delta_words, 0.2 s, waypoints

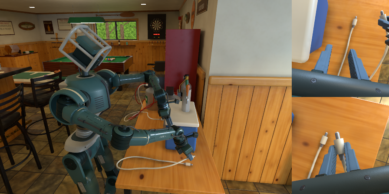R 239 676 818, 43 88 18, 37 0 -93, 17. L 148 559 974, 34 94 -6, -18 1 -98, 33. Base. Camera 1605, 0 36 93, 100 1 0

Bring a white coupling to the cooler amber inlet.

R left 8 up 6 near 26 ccw 13 tipright 1 close 17 L right 19 down 48 near 34 tipaway 0 B500500500
